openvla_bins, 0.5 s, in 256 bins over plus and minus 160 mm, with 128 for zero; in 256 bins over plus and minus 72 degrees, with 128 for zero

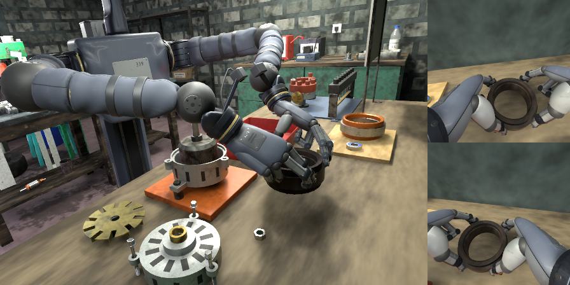R 139 57 532, 47 60 65, 70 21 -69, 88, tips 4 -3 123, 19 104 124, 4 96 125, -10 43 56, -22 42 51. L 179 35 581, -17 98 -13, -89 -9 45, 94, tips 1 5 122, 21 -108 123, 4 -101 125, -10 -43 56, -22 -42 51. Camera 345, -9 -92 -37

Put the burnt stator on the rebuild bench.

130 149 137 128 128 128 193 128 127 129 128 128 128 128 128 128 128 128 128 128 128 128 130 149 137 128 128 128 211 128 128 128 128 128 128 128 128 128 128 128 128 128 128 128
